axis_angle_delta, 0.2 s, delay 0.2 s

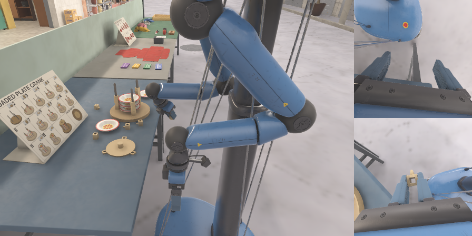R 173 -322 59, -34 -46 -82, -80 60 0, 22. L 115 216 62, 0 0 -100, 0 100 0, 94. Base. Camera 90 778 681, 4 -86 -50, -100 -6 1

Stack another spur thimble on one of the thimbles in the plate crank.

right position: 4.1 -1.2 5.4; rotation: 0.18 -0.10 0.98 15.0; gripper: 1.6
left position: 0.0 0.0 0.0
base: 0.0 0.0 0.0
